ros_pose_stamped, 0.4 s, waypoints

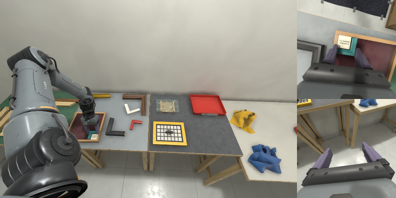R 382 -226 40, 68 52 -52, 67 -73 14, 94. L 47 591 44, -18 -33 -93, -89 46 0, 55. Base. Head 63 49. Camera 196 70 824, 30 59 -75, 89 -45 0
right_pose: {position: {x: 0.3821, y: -0.2261, z: 0.0400}, orientation: {x: -0.799, y: -0.347, z: -0.476, w: 0.119}}
right_gripper: {position: 0.0940}
left_pose: {position: {x: 0.0470, y: 0.5909, z: 0.0438}, orientation: {x: 0.509, y: -0.839, z: 0.099, w: 0.164}}
left_gripper: {position: 0.0548}
base: {forward: 0.0000, left: 0.0000, turn_left: 0.000}
head: {pan: 1.098, tilt: 0.850}

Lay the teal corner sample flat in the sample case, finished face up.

right_pose: {position: {x: 0.3820, y: -0.2263, z: 0.0400}, orientation: {x: -0.799, y: -0.347, z: -0.476, w: 0.119}}
left_pose: {position: {x: 0.0471, y: 0.5909, z: 0.0428}, orientation: {x: 0.509, y: -0.839, z: 0.099, w: 0.164}}
left_gripper: {position: 0.0896}
head: {pan: 1.097, tilt: 0.850}
